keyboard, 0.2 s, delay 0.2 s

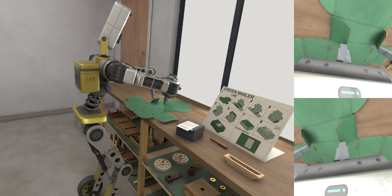R 168 463 1379, -13 97 22, 50 25 -83, 0. L 82 464 1518, 14 97 -22, 50 -26 -83, 0. Base. Camera 1330, 2 30 95, 100 -6 0

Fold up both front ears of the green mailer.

R> a17 f4 s38 k2 l1 L> a41 f4 w3 i1 j1
